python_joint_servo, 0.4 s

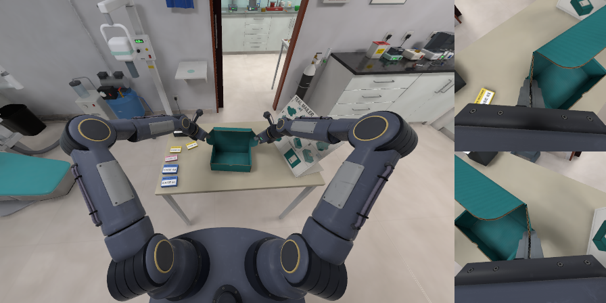R joints 16 43 16 90 -8 21 -44, 625 -164 181, 47 39 -79, 63 -78 -1, 2. L joints 16 50 27 84 -27 25 -30, 639 108 182, 43 -43 -79, -70 -71 1, 2. Torso joints 583. Base. Head 0 52. Camera 49 0 790, 62 0 -78, 0 -100 0
right.servo_j([0.274, 0.758, 0.284, 1.566, -0.134, 0.359, -0.767])
right.gripper.move(0.002)
left.servo_j([0.283, 0.870, 0.468, 1.472, -0.477, 0.442, -0.516])
left.gripper.move(0.002)
torso.move(0.583)
base.move(0.000, 0.000, 0.000)
head.move(-0.001, 0.900)

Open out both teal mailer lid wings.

right.servo_j([0.272, 0.762, 0.281, 1.560, -0.134, 0.370, -0.765])
right.gripper.move(0.034)
left.servo_j([0.285, 0.873, 0.469, 1.473, -0.477, 0.441, -0.518])
left.gripper.move(0.036)
head.move(0.000, 0.900)
